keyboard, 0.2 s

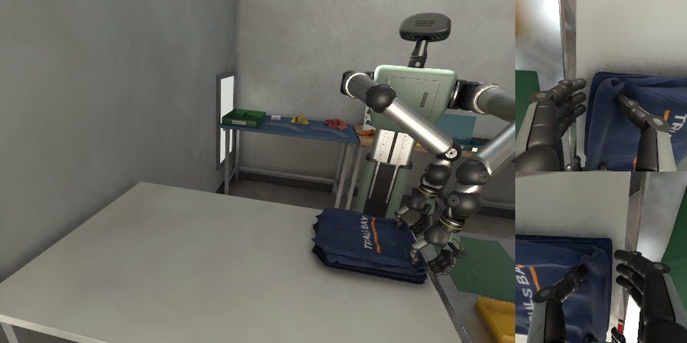R 603 582 868, -14 99 3, 98 15 -15, 43, tips 0 -30 145, 23 28 147, 0 31 147, -23 30 147. L 559 582 671, -15 99 3, -98 -15 16, 43, tips 0 30 144, 23 -30 146, 0 -31 146, -23 -31 146. Base. Camera 645, 3 41 91, 100 -6 0

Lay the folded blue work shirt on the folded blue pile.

R> d4 l2 z19 thumb 0 -6 0 index 0 1 0 middle 0 -1 0 ring 0 -1 0 L> d3 r1 s1 l1 z19 thumb 0 5 0 middle 0 1 0
